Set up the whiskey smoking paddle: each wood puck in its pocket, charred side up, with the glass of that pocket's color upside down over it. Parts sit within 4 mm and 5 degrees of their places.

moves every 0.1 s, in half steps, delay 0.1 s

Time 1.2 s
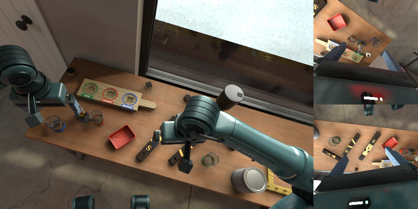C562 R530631280499600500400499493110e597588246 L442633301500600500400500492110e383590256

hold
B501502499
B505505498
B511511496
B516517495
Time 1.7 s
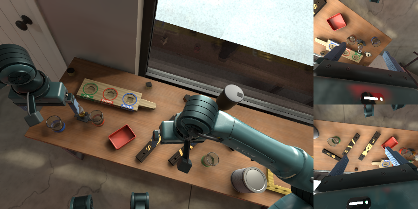C562 R530631280499600500400499493110e597588246 L441632302500600500400500493110e383590257

B521523493
B525527491
B529530489
B532533488
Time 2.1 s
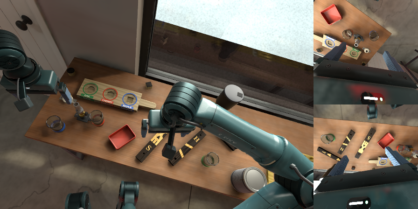C562 R520631289499600500400499496110e586588253 L432632313500600500400500495110e372590270

B534536488
B535537487
B535537487
B535537487
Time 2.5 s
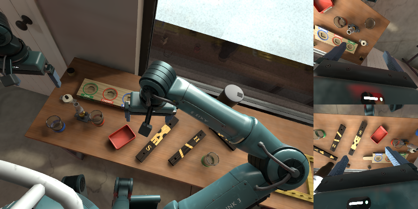C562 R509631300499600500400499499110e575588260 L422633327500600500400500499110e362590283

B534536488
B531533489
B528529490
B524526491
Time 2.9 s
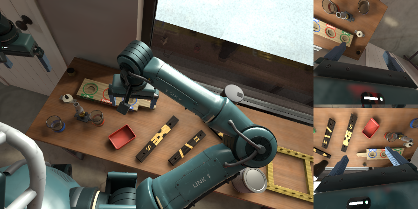C562 R496631313499600500400499503110e559588272 L410633343500600500400500502110e347590304

B520521492
B515516494
B510511496
B505505499
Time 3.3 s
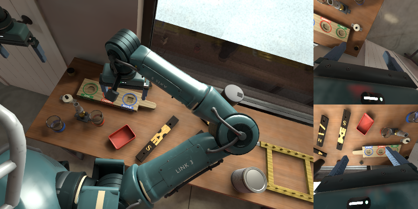C562 R491631319499600500400499504110e554588276 L406633350500600500400500504110e343590311

hold
hold
hold
hold
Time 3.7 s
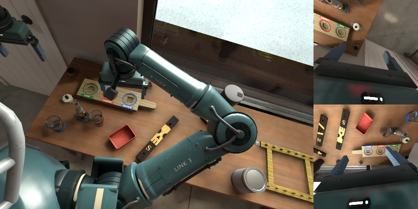C562 R491631319499600500400499504110e553588277 L405632351500600500400500504110e342590313

R507514514500506500460 L504514511500498500460
R517530531500512500460 L510530522500496500460
R528548551500520500460 L515552535500494500460
R531558564500528500460 L520566544500490500461
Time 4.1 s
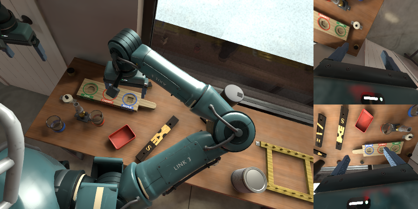C562 R493635323499600500401499510096e553590278 L406637354500600500400500502092e343592314

R533560564500536500460 L524576551500484500500
R529554558500540500500 L526580555500480500500
R526546550501540498500e493508517 L526580557500478500500e546534524
R524542545501540498500e491504516 L526582557500476500500e549534523
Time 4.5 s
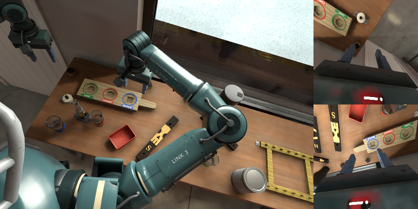C562 R499648338499600500408500539055e552595283 L412654366500600500401500488058e352601321

R523538543501540498500 L526582557500476500500
R522538540500540500500 L525582554502478501500
R520538539500540500500 L523578549503484499500
R520538539502540501500 L520572544503488499500
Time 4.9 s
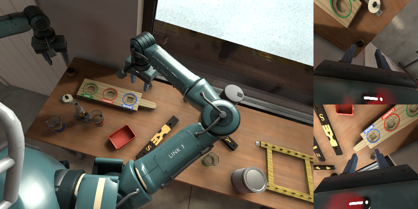C562 R504655345500600499421500561051e551596286 L416669376499600499403499474058e361607324

R521538542503538499500 L514562532
R523540543501538498500 L510554522500496500500
R525544548500540500500 L504540511
R527550553500540500500 L503530503
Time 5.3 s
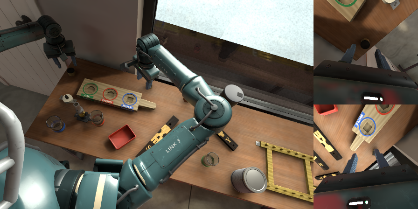C562 R509664356500600500444500583051e548600292 L419683382500600499405500470058e371618326

R532560557501538498500e473518536
R531564559501532498500 L500506500
R527562553502524501500
R520558539502516501500
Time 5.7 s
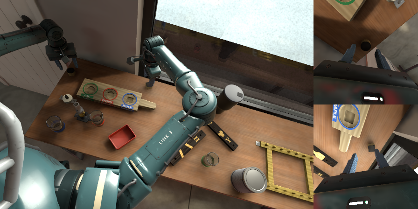C562 R514675367500600499464501593051e543603298 L419685383500600500405500470058e371619326

R511548520
R504534506501502498500
R499518502
R500506500
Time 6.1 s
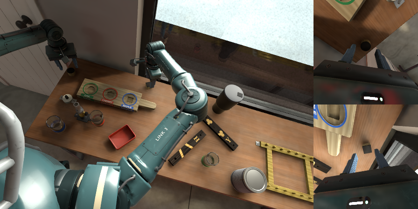C562 R516684371500600500469500595051e540609302 L419685382500600500405500470058e371619326

hold
hold
hold
R498518504500502500500 L499516502
R497534507 L498534504e507510499
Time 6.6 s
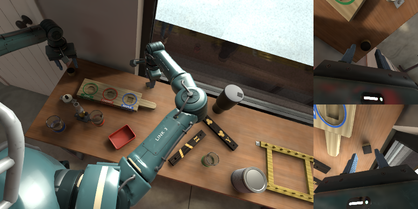C562 R516685371500600500469500595051e540609302 L419685382500600500405500470058e371619326

R497540507 L501540503
R498532504500500500473 L502530501500500500473
R500520500 L501520498
R500510500
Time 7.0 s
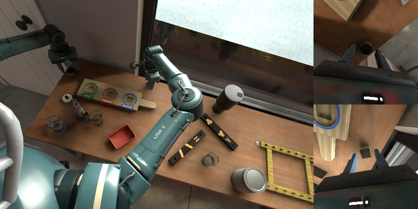C562 R516692372500600500470500595046e538612304 L419692383500600500405500470054e373622326

L499502502
hold
L500500500
R500500500500500500496
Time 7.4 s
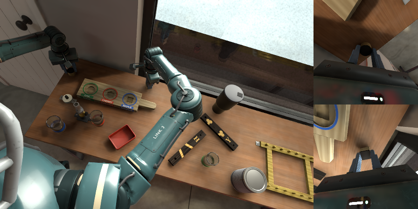C562 R516693372500600500470500595027e538613304 L419693383500600500405500470034e373622326

L500500500500500500496
R500498500 L500496500
R500482500 L500478500
R498462499 L503456497
R492446492500496500500 L520438483
R483444484500490500500 L543436462
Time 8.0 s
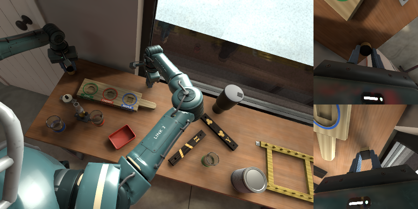C562 R516689372500600500470500595027e539611304 L419688383500600500405500470034e372620326

R476454475500480500500 L566450441
R471470470499470502500 L578472429500500500500e518474499
R471484472499464502500 L584490427e529478497
R476490475500462500500e506488492 L578498429
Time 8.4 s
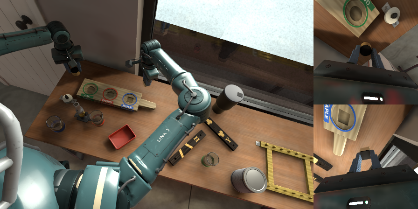C562 R510679366500600500454500589027e542606299 L434678370500600500405500470034e375612326

R477492477500462500500 L567508440
R478494480500464500500 L550520454
R480498481497464501500 L528530475
R482498481497462501500 L510530491
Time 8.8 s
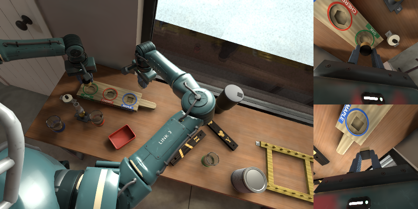C562 R506678362500600501434500575027e543605298 L446680360500600500405500470034e380612326

R482498481499462502500 L500518500
R480498481500464500500
R479500478500464500500 L500500500
R477500477500462500500
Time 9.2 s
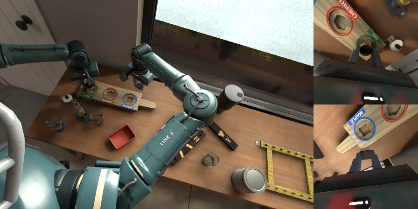C562 R502678358500600500416500555027e544605297 L447684359500600500405500470034e381614326

R472502473500462500500
R468504469500464500500
R469512467500472500500e501496498
R473520471499482502500
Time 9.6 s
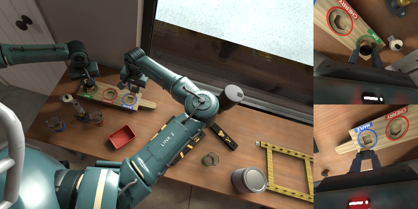C562 R497678352500600500405500531027e545605297 L447684359500600500405500470034e381615326

R483526484499490502500
R494526493
R498518499
R500506500
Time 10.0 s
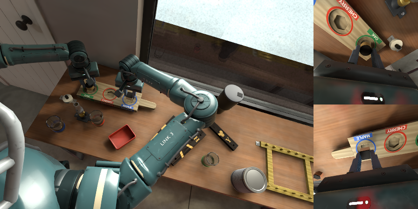C562 R493683348500600500402500522027e545606297 L447684359500600500405500470034e381614326

hold
hold
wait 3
L500512500
L498524499
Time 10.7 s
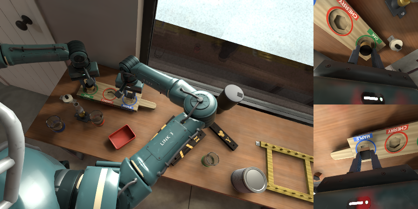C562 R493684348499600500402499522027e545606297 L447684359500600500405500470034e381615326

L498524499
L499516502
L499514502
L500514500
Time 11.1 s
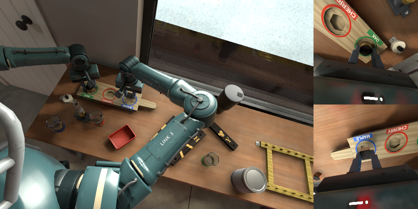C562 R493684348499600500402499522027e545606297 L447688359500600500405500470034e381617326

L500512500
L500508500
L500504500
hold
hold
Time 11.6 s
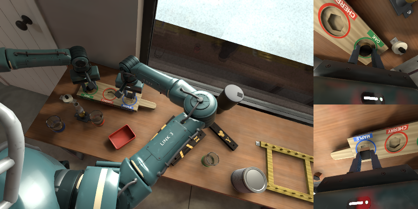C562 R493684348499600500402499522027e545606297 L447690359500600500405500470034e381618326

R499512502
R499524502
R500526500
R500518500
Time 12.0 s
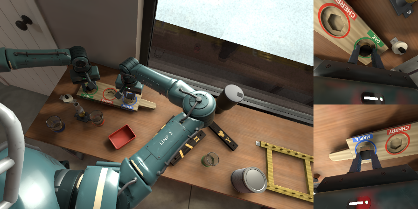C562 R493687348499600500402500522027e544607298 L447690359500600500405500470034e381618326

R500514500
R500514500
R500512500
R500508500
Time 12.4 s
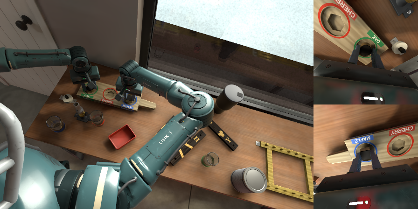C562 R493690348499600500402499522027e544609298 L447690359500600500405500470034e381618326

hold
hold
hold
R499502502500500500510 L500504500500500500510
R499502502500500500507 L500504500500500500507
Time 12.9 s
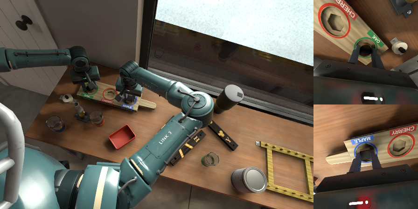C562 R493690348499600500402499522033e544609299 L447690359500600500405500470035e381618326

hold
hold
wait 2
R500488500 L500488500
R501468498 L500468500
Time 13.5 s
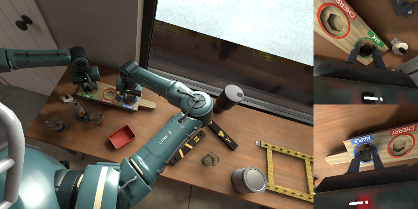C562 R493691348500600500402500522034e544609299 L447691359500600500405500470041e381618326

R519452502500502500500 L487448490500498500500
R552450505500506500500 L465438474500496500500
R584460508500508500522e533484458 L443442456500490500537e424452495
R603474509498512499500 L427454442500486500500e411452490
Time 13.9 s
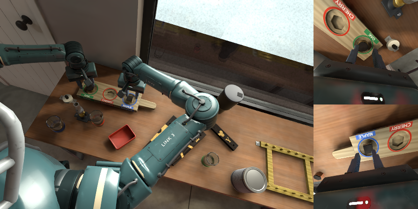C562 R498682349500600500403499524034e547607295 L444682356500600500405500469041e376613326

R611486511499516497500 L422466429498480499500
R613496510500522500500 L425472420497476501500
R613498510500524500500 L439472409497474501500
R613500510500526500500 L456472400499474502500
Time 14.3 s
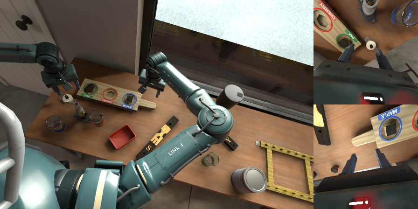C562 R520679351500600500406500534056e554606286 L429673342501600500410501456070e357605323

R613500510499526497500 L472474397499476502500e464470482
R613500510499524497500 L485478398497480501500e484470487
R611500511501520498500 L494490408497486501500
R606504511500516500500 L496504424498492499500
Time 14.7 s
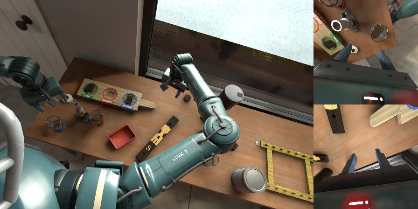C562 R543678354500600500414500551056e557609281 L422668321500600501418500442078e348599319

R592510509500512500500 L498518449
R573518507501508498500 L499526476
R548524505 L499524493499500502500
R523528503
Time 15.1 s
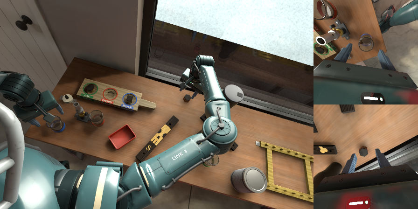C562 R563680356499600500419500559056e557611282 L422671310500600500421500439078e349599319

R506522501
R500512500 L500500500
R500504500
hold
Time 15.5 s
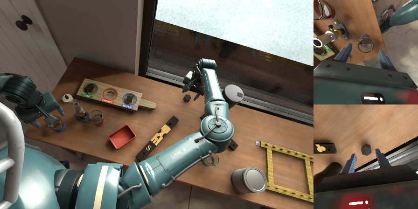C562 R566685356500600500419500559056e557613283 L421672310500600500421500439078e349600319

hold
hold
R501516503 L500518500
R501534507500502500500e491508516 L500538500
R500542504e492512518 L500552500
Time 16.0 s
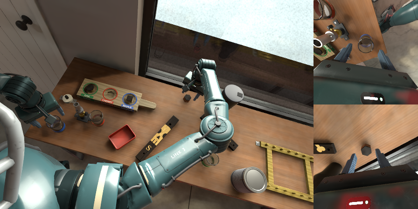C562 R566686356500600500419500559056e556614283 L421673310500600500421500439078e349600320

R499532502500500500473e495510511 L500554500
R501520498500500500500 L500546500
R499508502 L500532500500500500473
R499502502 L500518500
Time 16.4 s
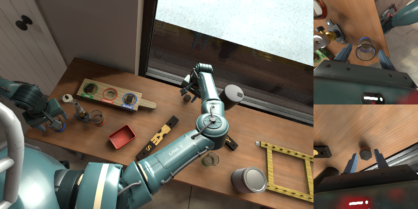C562 R566693357500600500420500560040e555616286 L421685310500600500421500439078e351607322

L500508500
hold
hold
R500500500500500500497
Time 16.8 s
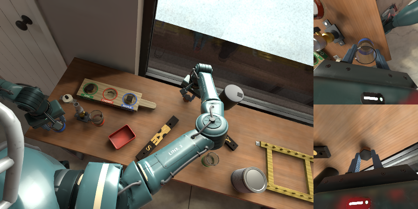C562 R566693357500600500420500560032e555616286 L421686310500600500421500439053e351608322

R500496500
R500478500
R496458500 L500496500
R471442501500498500500 L500480500
R442440499500496500500 L499460502501500498500
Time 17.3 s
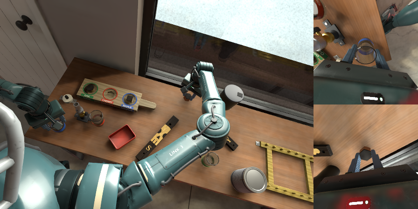C562 R566689357500600500420500560032e555614285 L422686310500600500421500439053e351608322

R412454497500494500500 L497444507501500494500
R394472498500492500500 L494436515498498488500e457470477
R387488499500488500500e492480509 L492440525499500478500e434482467
R385494499500486500500 L489450530499500467500e416504457
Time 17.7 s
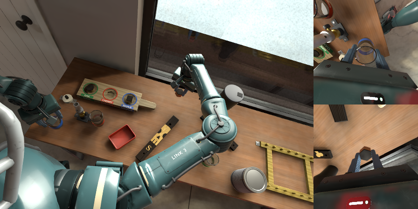C562 R549679356500600500417500556032e556610282 L421676312504600500421503439053e346603319

R383496498499484502500 L488464532497500462500e411522453
R383496498499482502500 L491472531497500462500
R385496499499478502500 L494476530497500462500
R385498499500478500500 L495478526499500462500
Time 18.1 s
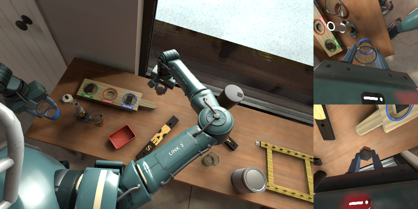C562 R525678356500600500412500547032e553606287 L419668318529596498424522439053e329606310

R385498499500480500500 L496480524499500462500
R387496499502480501500e456486546 L499480523499498462500
R386498497499482502500e452486547 L502480525497498462500
R388498498499486502500e447488547 L503480523497500462500
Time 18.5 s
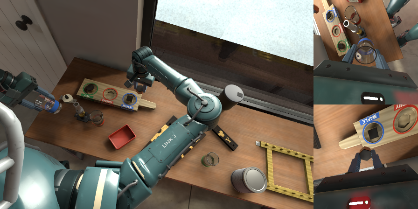C562 R498677355501600500405500531032e542603299 L418663324557582497434543438053e316615298

R390500498499488502500 L506478522499500461500
R396504499502490501500 L508478523499500461500
R414512498 L510476522499500462500
R435520498500496500500 L511476524497500462500
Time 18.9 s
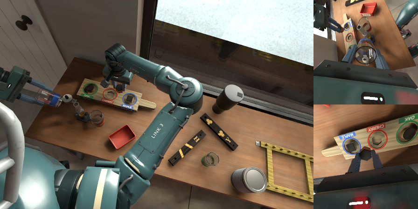C562 R478678354500600500403500524032e533603306 L419659328575566496447558438053e312620294

R463526499 L514476523497500462500
R485528500 L516476524499500461500
R497520501 L520474524499500461500
L522472525499500462500
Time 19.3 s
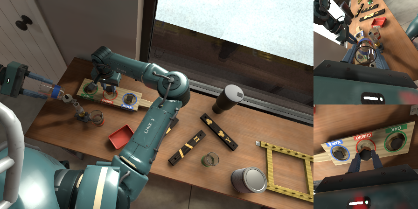C562 R469683353500600500402500522032e527606311 L422653334592539496467570437053e312630292

L528470527497500462500
L530470530497498462500
L536468533499498462500e537568516
L538468534499498467500e543570516
